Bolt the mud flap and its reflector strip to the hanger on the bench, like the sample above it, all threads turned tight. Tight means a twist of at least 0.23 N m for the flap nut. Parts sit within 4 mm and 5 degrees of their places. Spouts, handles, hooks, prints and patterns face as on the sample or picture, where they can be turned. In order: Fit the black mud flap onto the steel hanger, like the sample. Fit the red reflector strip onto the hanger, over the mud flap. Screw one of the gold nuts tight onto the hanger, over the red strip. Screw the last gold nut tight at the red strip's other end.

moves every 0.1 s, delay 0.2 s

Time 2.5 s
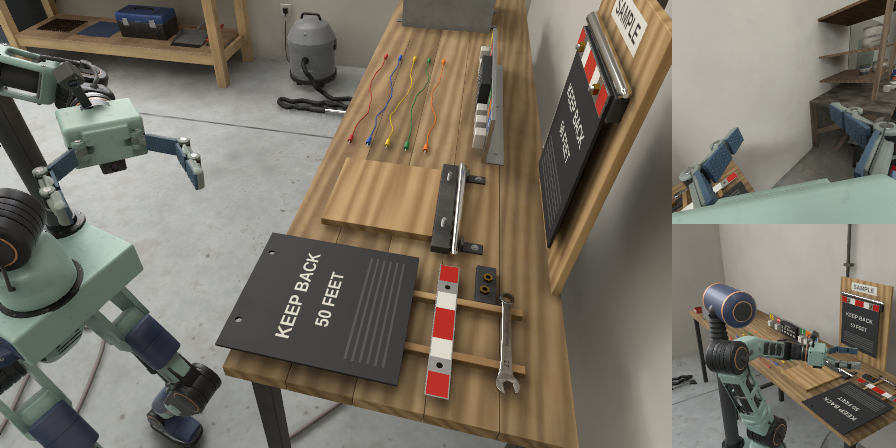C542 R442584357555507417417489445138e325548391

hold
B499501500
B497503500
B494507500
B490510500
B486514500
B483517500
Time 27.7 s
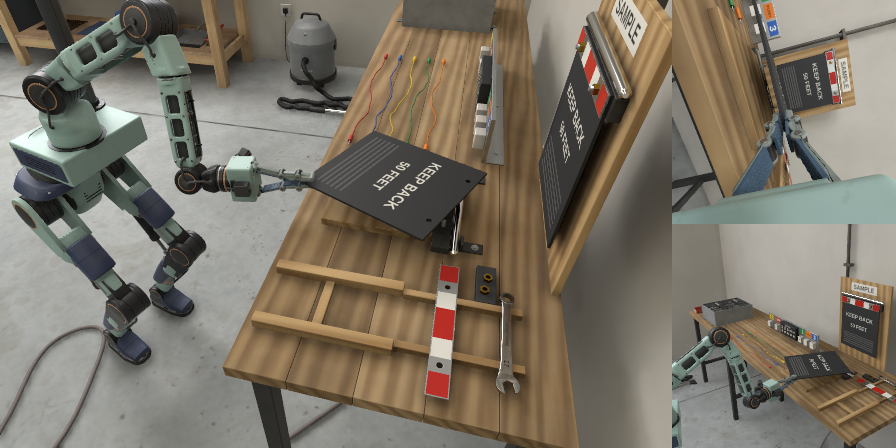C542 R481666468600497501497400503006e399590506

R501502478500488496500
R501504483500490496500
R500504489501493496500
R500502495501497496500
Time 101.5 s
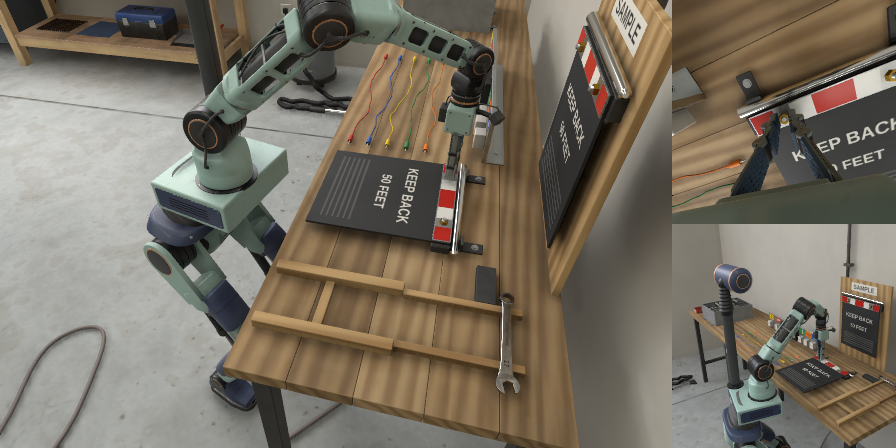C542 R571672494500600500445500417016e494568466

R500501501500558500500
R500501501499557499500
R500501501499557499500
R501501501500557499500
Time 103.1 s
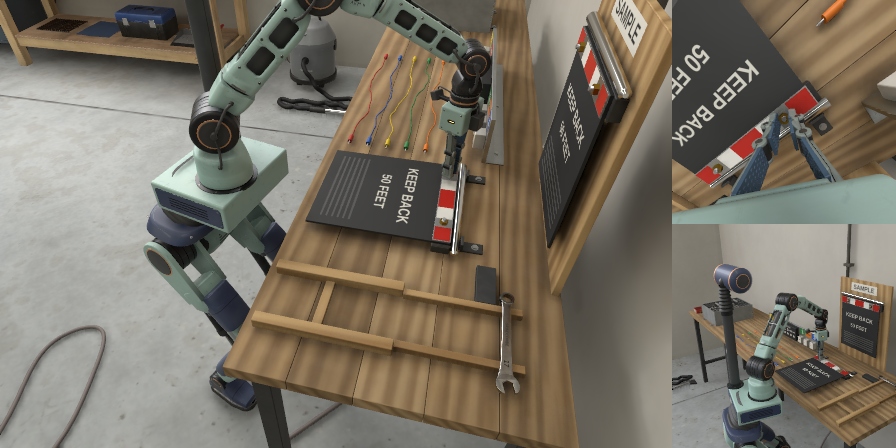C542 R570672494500600500579500562016e492565491

R501501499499558499500
R500501499499558499500
R500501499499557499500
R500501499499557500500
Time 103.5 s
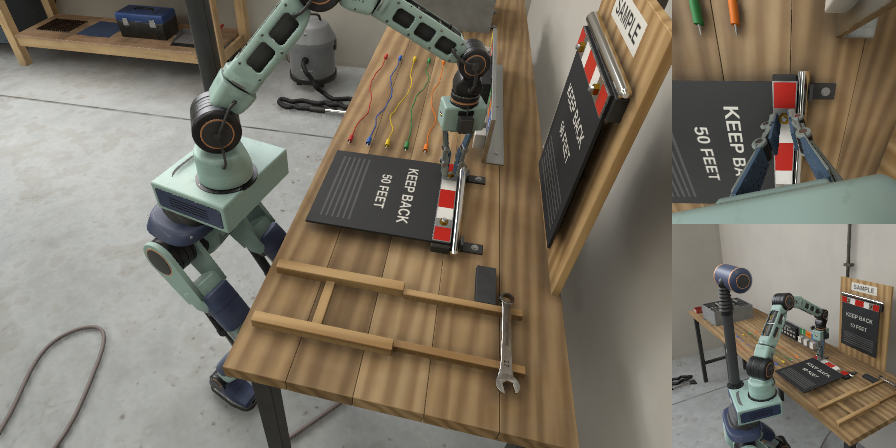C542 R571673494500600500598500481016e491565498

R500501499499558500500
R499501499499558500500
R499501500499553500511
R499501500499537500500
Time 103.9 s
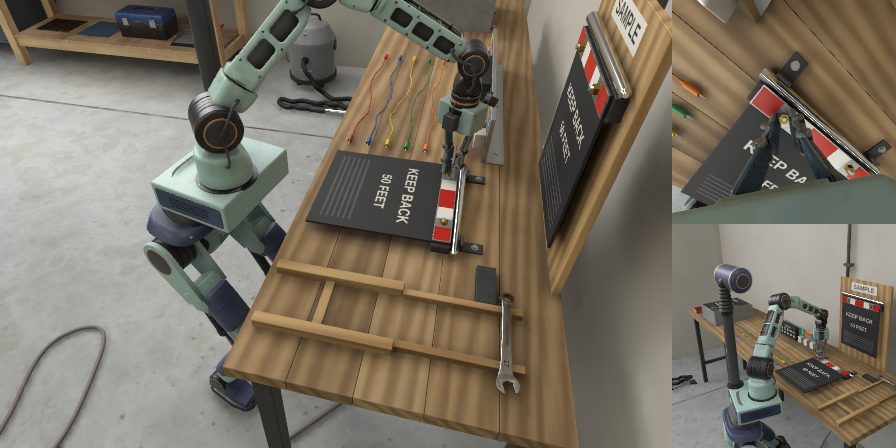C542 R571673494500600500549500413016e491567504

R499501500499518500500
hold
hold
R501500500500500500500
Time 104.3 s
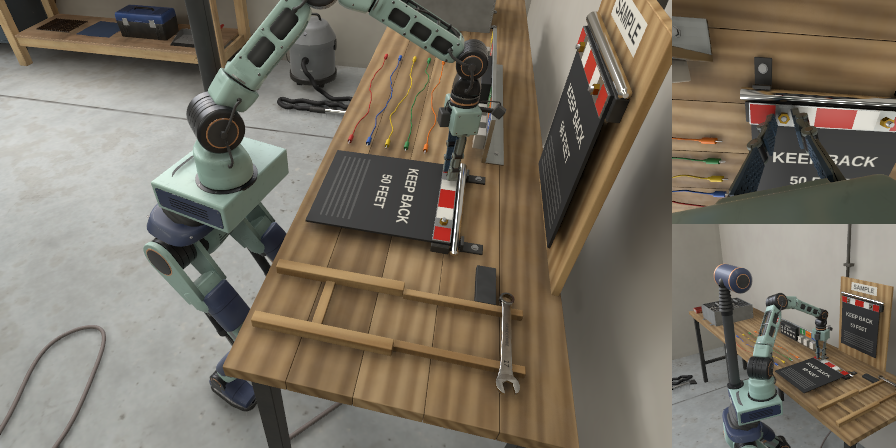C542 R571673493500600500505500400028e491568507

hold
R500500500
hold
hold
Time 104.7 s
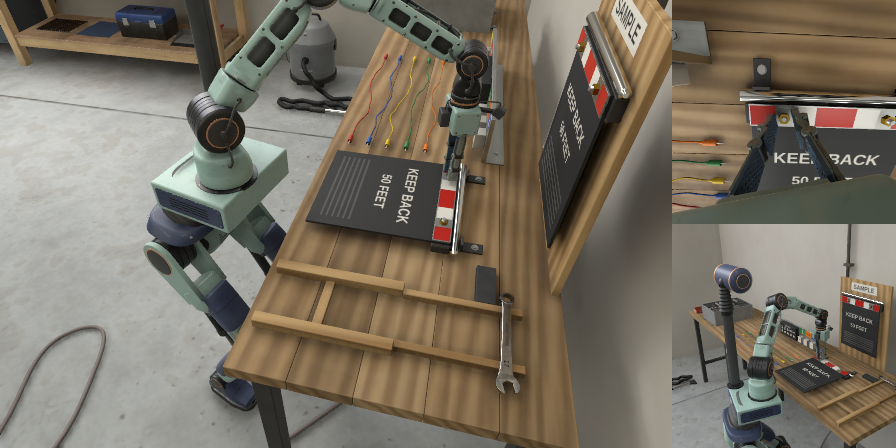C542 R571673494500600500505500400028e491568507

R500499500500476500500
R499499500500452500500
R499499499500444500500
R500500500500444501500
R500500500500443501500
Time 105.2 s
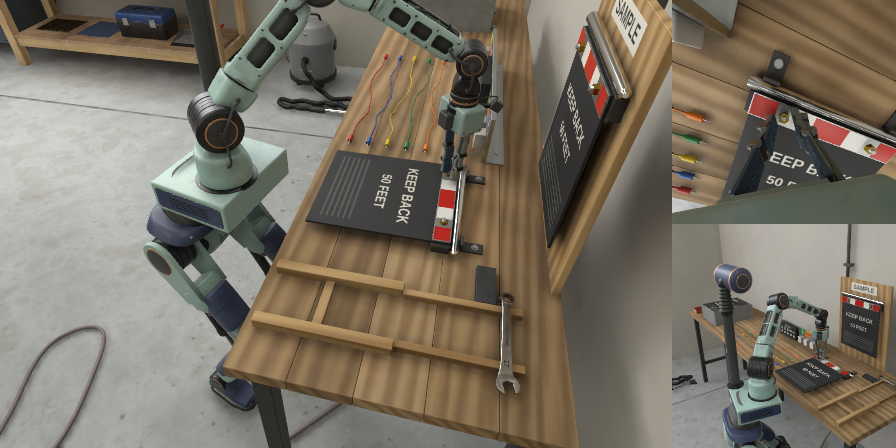C542 R570673493500600499557499418028e491566503

R500500500501443501500
R500500500501443500500
R501500500501443500500
R500500500500444500500
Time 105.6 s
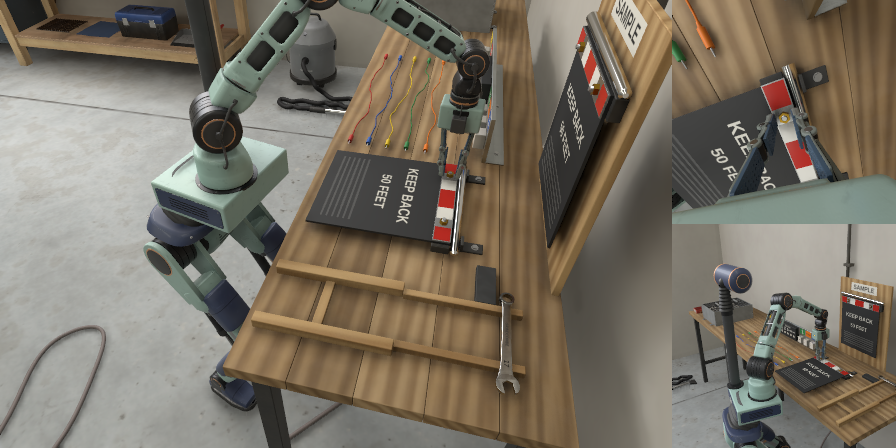C542 R570673493500600500600500490028e491565496

R500500500500444500500
R499500500500443501500
R500500500500443501500
R500500500500443501500
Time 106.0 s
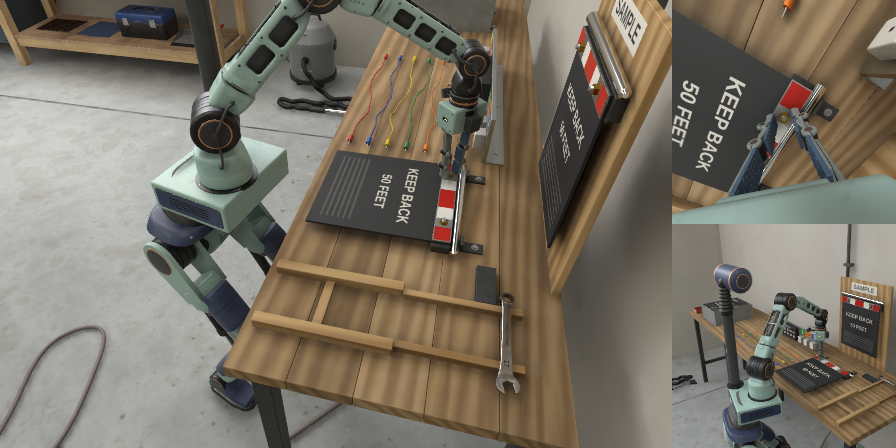C542 R570673494500600499574500568028e491564490

R500500500500443500500
R500500500501443500500
R500500500501443501500e501501489
R500500499500444501500
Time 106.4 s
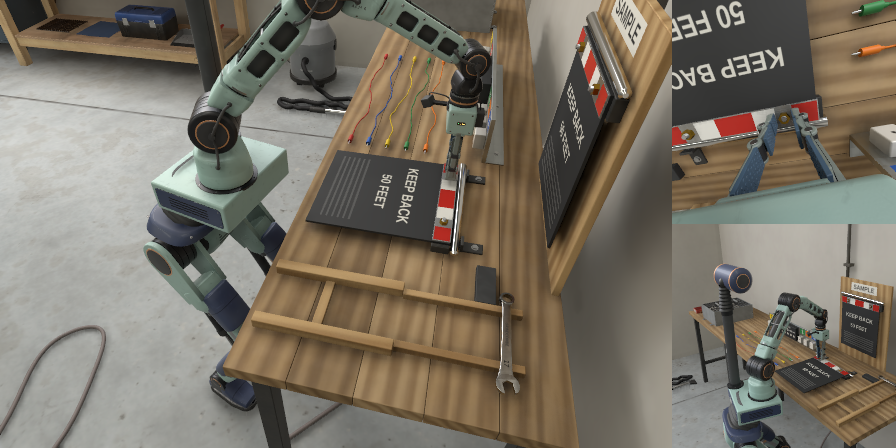C542 R570673494500600500496500600028e492564483

R500500500500443500500
R500500500500443500500
R500501500500444501500
R500501500500443501500
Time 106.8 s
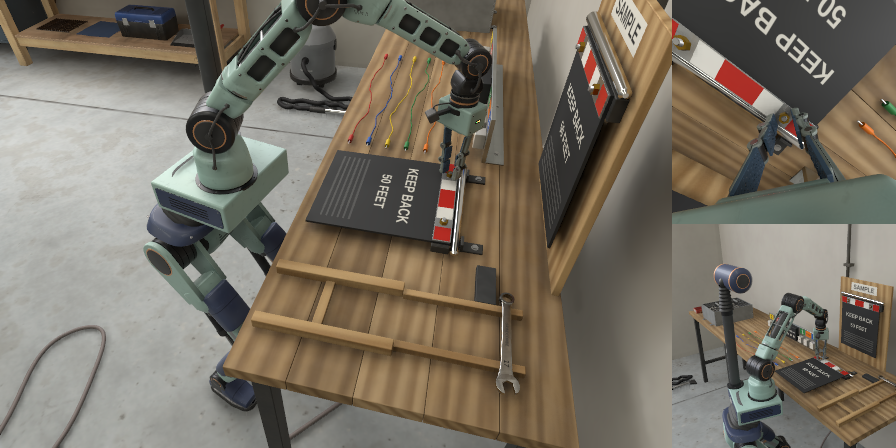C542 R570672493500600500423500563028e492565478

R500500500500443500500
R500499500500444500500
R500500501500442501500
R500501500500443501500
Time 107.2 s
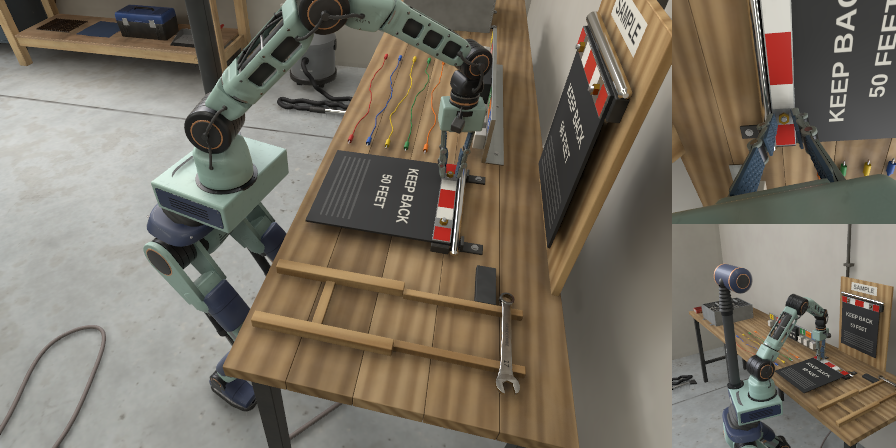C542 R570672494500600499401500483028e493566472

R500500500501443501500
R500500500501444500500
R500500500500443500500
R500500500500443500500
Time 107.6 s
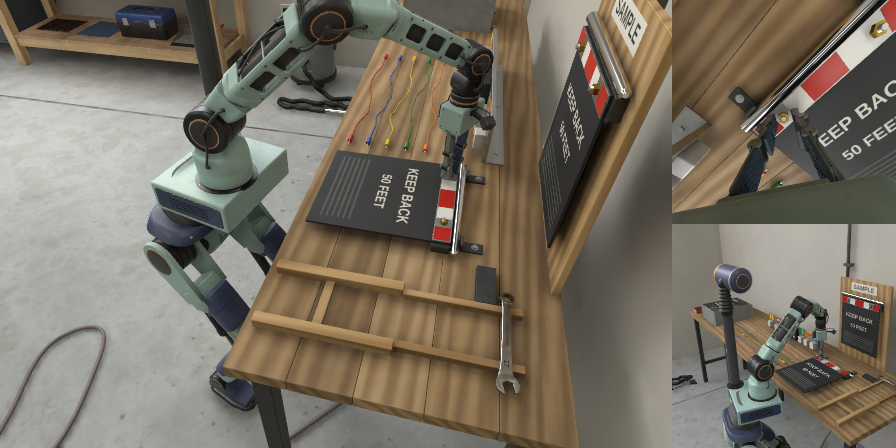C542 R570672494500600500448500415028e495569465

R500500500500447501482
R500501499500464501500
R500500500500484500500
R500500500500495500500
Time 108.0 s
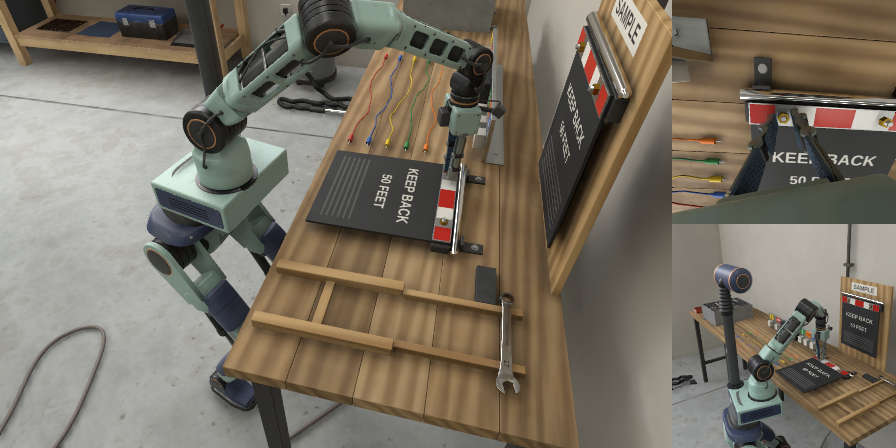C542 R570672494500600500518500402017e496571460

hold
R500500500500500500500
hold
R500500500500504500500
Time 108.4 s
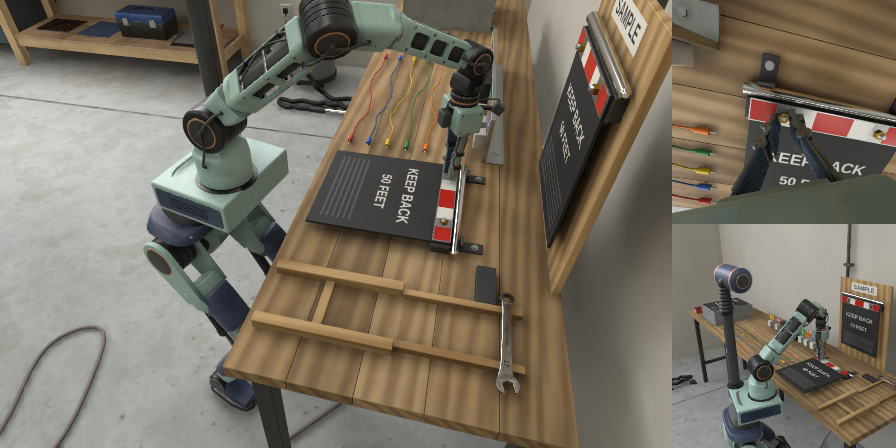C542 R570672494500600499523500403016e496572459

R500500500500524500500
R500500500500545499500
R500500500500554499500
R500500500500555500500
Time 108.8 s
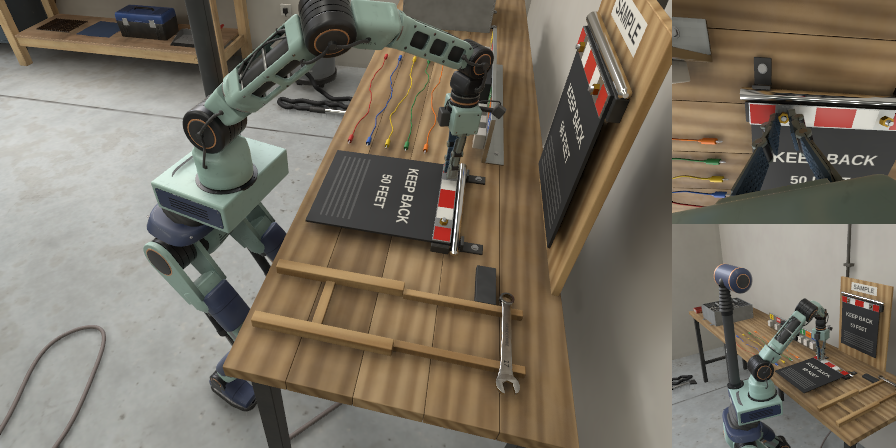C542 R570672494500600500487500401016e495570462

R500500500500556500500
R500500499499556499500
R500500499499556499500
R500500499499558500500
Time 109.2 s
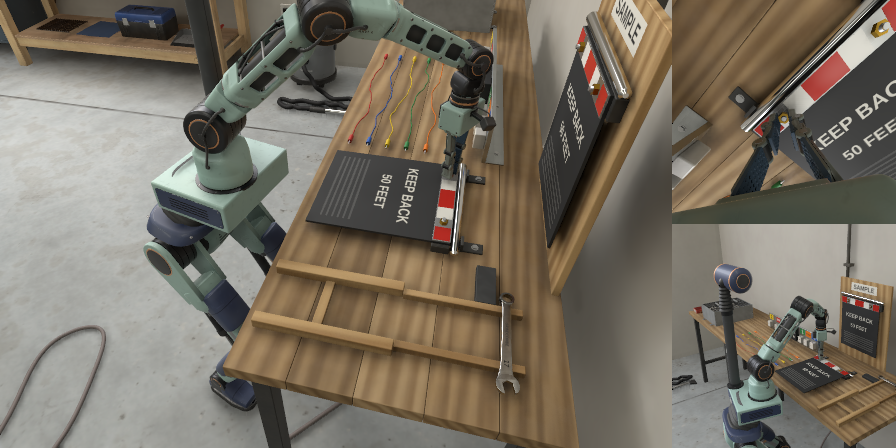C542 R570673494500600500418500443016e494567468

R500500499500558500500
R500500499499557499500
R500500500499557500500
R500500499499556500500
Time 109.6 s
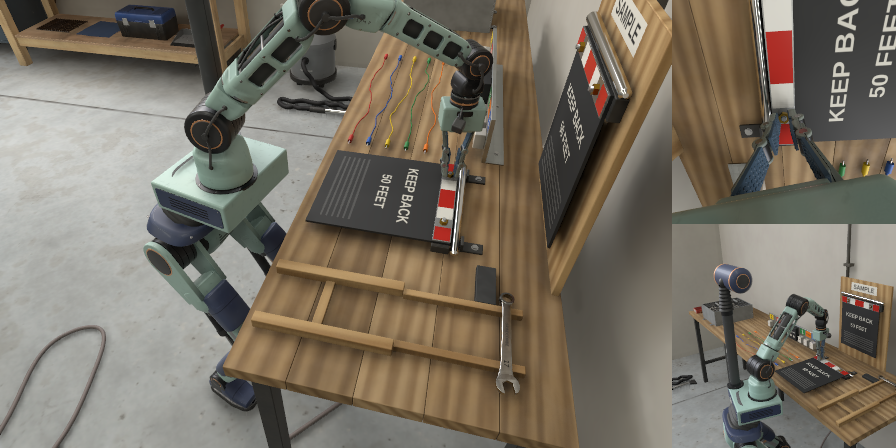C542 R571673494500600500403500526016e493565475

R500500499499557500500
R499500499499557500500
R499500500499556499500
R499500500499557500500
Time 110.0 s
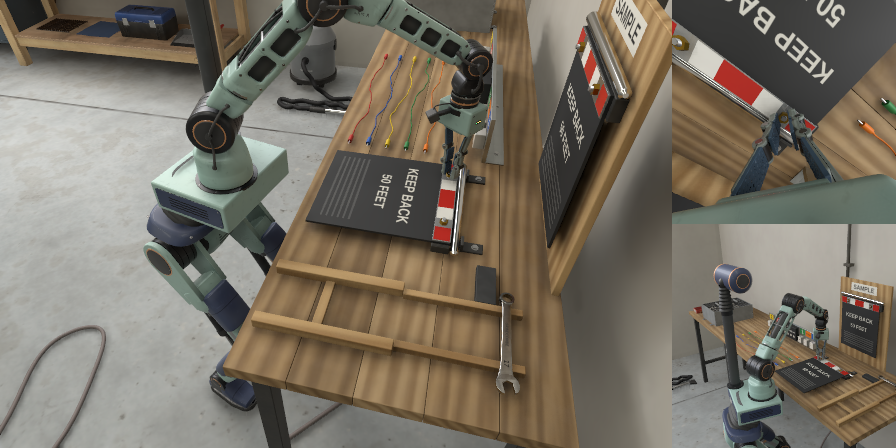C542 R571673494500600500466500594016e492565481

R499500500499556500500
R499500500499557500500
R499500500500557500500
R499500500500557500500
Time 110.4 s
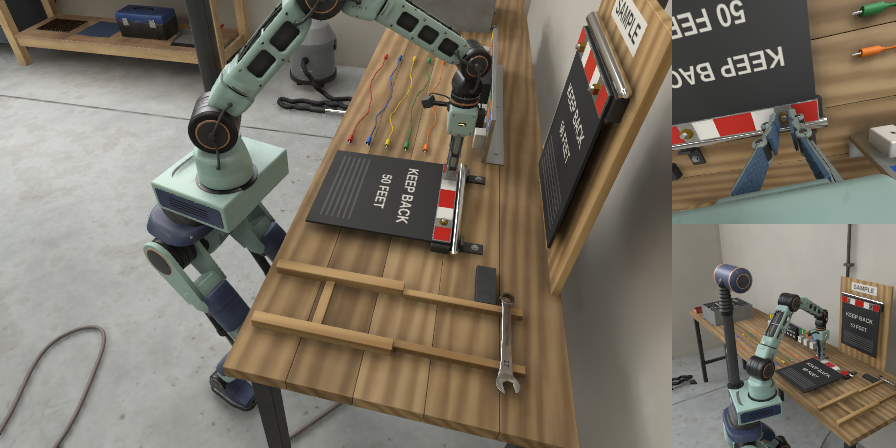C542 R571673494500600500538500592016e492564487

R499500500499556500500
R499500500499556500500
R499500500499557500500
R499500500499557500500
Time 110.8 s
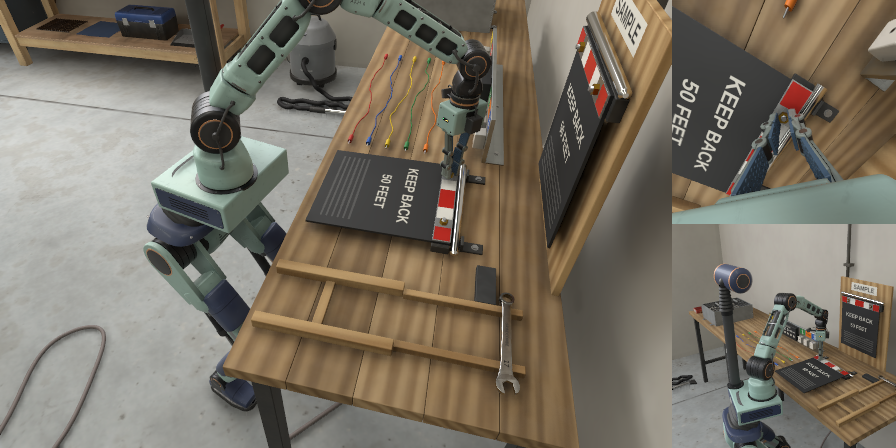C542 R571673493500600500595500532016e491565493

R499500500499557500500
R500500500499557500500
R500500500499556500500
R500500500499557500500
